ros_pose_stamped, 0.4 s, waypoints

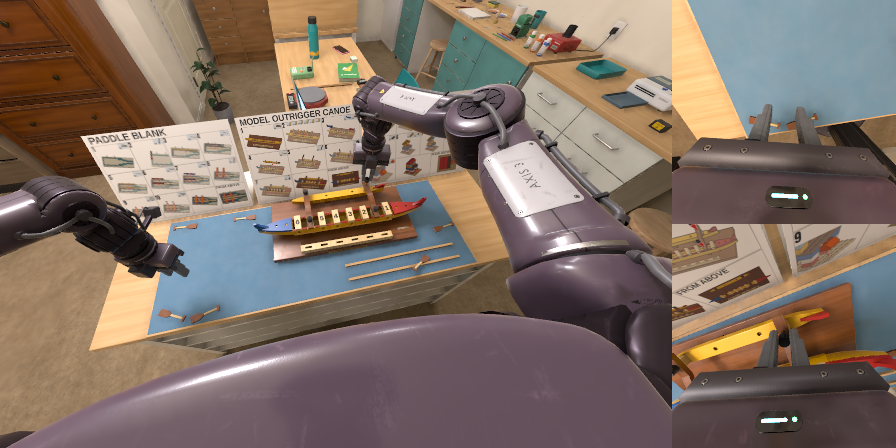R 648 -233 122, 0 0 -100, -27 -96 0, 15. L 417 349 127, 0 0 -100, -27 -96 0, 32. Base. Camera 126 -13 682, 53 -11 -84, -20 -98 0
right_pose: {position: {x: 0.6482, y: -0.2326, z: 0.1223}, orientation: {x: -0.991, y: 0.135, z: 0.000, w: 0.002}}
right_gripper: {position: 0.0149}
left_pose: {position: {x: 0.4175, y: 0.3485, z: 0.1271}, orientation: {x: 0.991, y: -0.136, z: 0.001, w: 0.000}}
left_gripper: {position: 0.0316}
base: {forward: 0.0000, left: 0.0000, turn_left: 0.000}

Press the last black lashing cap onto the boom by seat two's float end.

right_pose: {position: {x: 0.6487, y: -0.2323, z: 0.1113}, orientation: {x: -0.991, y: 0.135, z: 0.000, w: 0.002}}
right_gripper: {position: 0.0000}
left_pose: {position: {x: 0.4175, y: 0.3486, z: 0.1271}, orientation: {x: 0.991, y: -0.136, z: 0.001, w: 0.000}}
base: {forward: -0.0001, left: 0.0001, turn_left: 0.000}
